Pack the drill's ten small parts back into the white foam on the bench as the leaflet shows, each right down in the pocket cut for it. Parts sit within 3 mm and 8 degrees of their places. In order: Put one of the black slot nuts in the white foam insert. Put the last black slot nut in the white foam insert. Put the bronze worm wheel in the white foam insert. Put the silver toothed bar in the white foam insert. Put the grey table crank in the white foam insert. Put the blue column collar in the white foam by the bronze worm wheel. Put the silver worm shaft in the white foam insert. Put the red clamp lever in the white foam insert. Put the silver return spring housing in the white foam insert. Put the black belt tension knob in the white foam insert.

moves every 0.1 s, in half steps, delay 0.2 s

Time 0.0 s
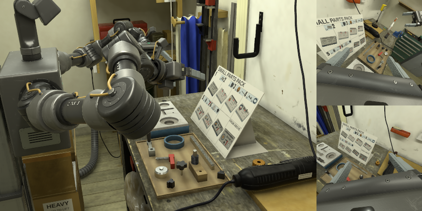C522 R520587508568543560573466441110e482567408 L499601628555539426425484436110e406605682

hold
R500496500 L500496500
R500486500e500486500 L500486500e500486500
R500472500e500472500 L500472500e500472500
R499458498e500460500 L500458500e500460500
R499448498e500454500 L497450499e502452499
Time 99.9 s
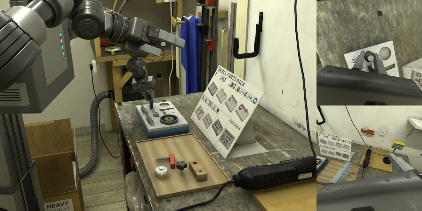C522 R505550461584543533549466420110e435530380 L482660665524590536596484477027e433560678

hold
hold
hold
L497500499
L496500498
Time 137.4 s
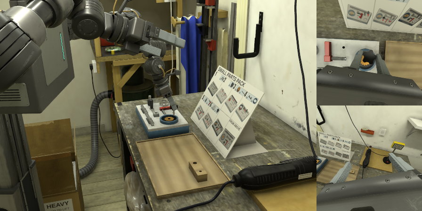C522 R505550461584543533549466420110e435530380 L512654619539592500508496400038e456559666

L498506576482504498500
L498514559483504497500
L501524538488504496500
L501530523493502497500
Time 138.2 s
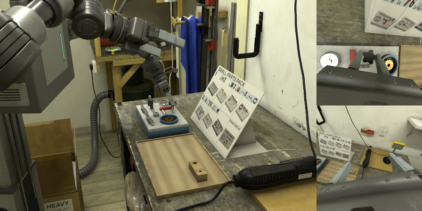C522 R505550461584543533549466420110e435529380 L512659639542590485504481402038e438561676

hold
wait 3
L502500499500502500500
L503502498
L503506498
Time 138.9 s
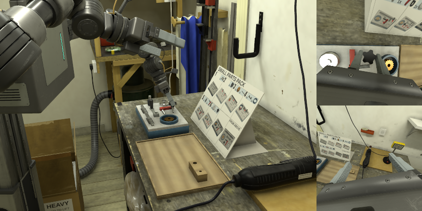C522 R505550461584543533549466420110e435529380 L511660638541590484504481402038e439562676

L501506502
L501506504
L499504506503500501500
L500504500510500501500
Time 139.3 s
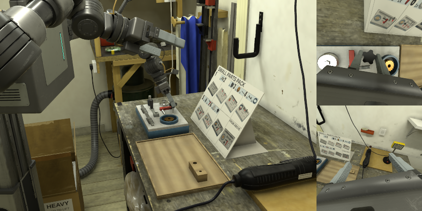C522 R505550461584543533549466420110e435529380 L512661638541590484503481402038e439562676

L499504496514500500500
L499508496516500502500
L499510496516500502500
L499510496514500500500
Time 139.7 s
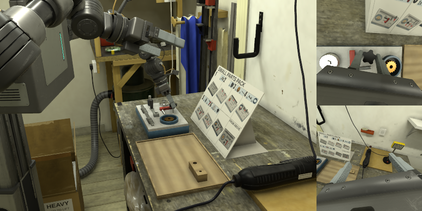C522 R505550461584543533548466420110e435529380 L512662638541591490503488401038e441562675

L499508496514500500500
L499508496512500499500
L501508497507500500500
L501512497
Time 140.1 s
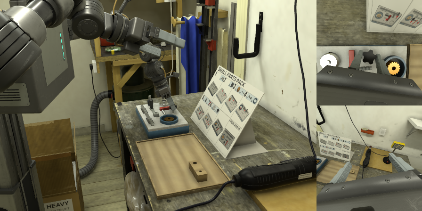C522 R505550461584543533549466420110e435529380 L512664637541591500503499400038e446563672

L500512500
L500512500
L500510500
L500508500
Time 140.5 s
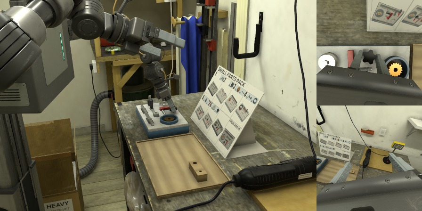C522 R505550461584543533549466420110e435529380 L512666637540591501503500400038e447564671

hold
hold
hold
L501500502500500500500
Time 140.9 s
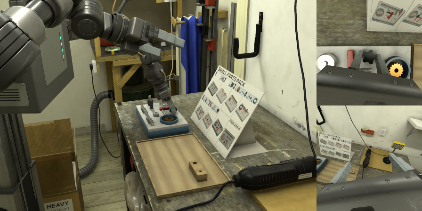C522 R505550461584543533549466420110e435529380 L512667637541591501503500400038e448565671

hold
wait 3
L500502500500500500514
L500502500500500500511
hold
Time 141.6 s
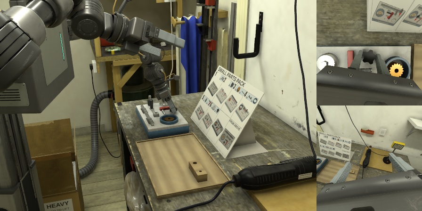C522 R505550461584543533549466420110e435529380 L512667637541591501503500400038e448565671

hold
hold
hold
hold
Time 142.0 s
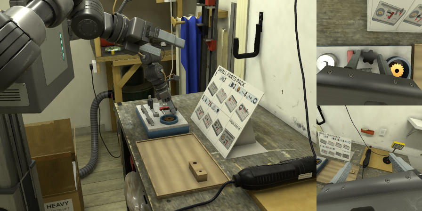C522 R505550461584543533549466420110e435529380 L512667637541591501503500400049e448565671

hold
L499480498
L499460498
L500432500
L497414499501500502540
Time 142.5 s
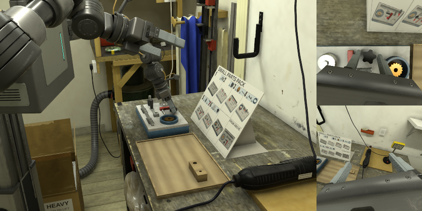C522 R505550461584543533549466420110e435529380 L512664637541591501503500400049e447563672

L489398495501500502540
L479398490500500500538
L464406486
L454416482
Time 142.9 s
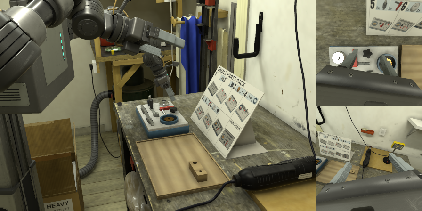C522 R505550461584543533549466420110e435529380 L511647636541591502503500400073e443558674

L454436482e482472509
L464456486
L479480490
L492494496
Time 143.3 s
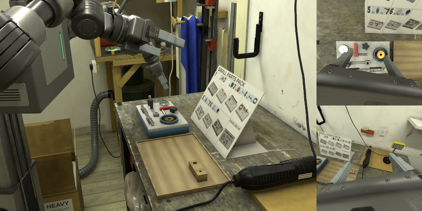C522 R505550461584543533549466420110e435530380 L502632633541591502503500400090e437552677

hold
hold
hold
hold
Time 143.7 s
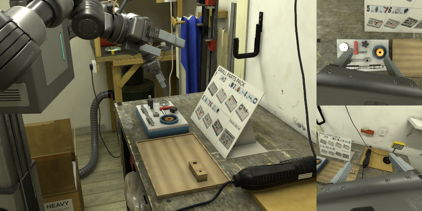C522 R505550461584543533549466420110e435530380 L501630632541591502503500400090e436550677

hold
hold
hold
hold
hold
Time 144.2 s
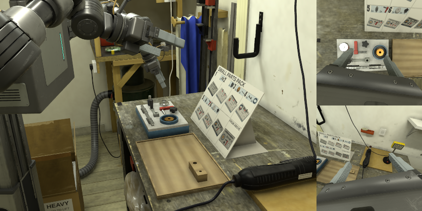C522 R505550461584543533549466420110e435530380 L501630632541591502503500400090e436550677

hold
hold
hold
hold
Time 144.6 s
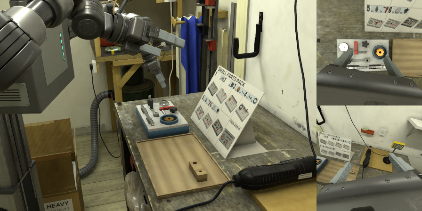C522 R505550461584543533549466420110e435530380 L501630632541591502503500400090e436550677

hold
hold
hold
hold
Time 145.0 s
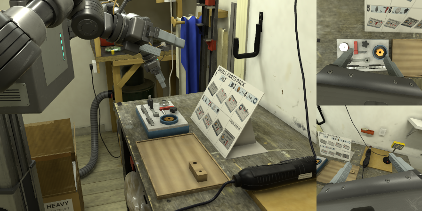C522 R505550461584543533549466420110e435530380 L501630632541591502503500400090e436550677

done
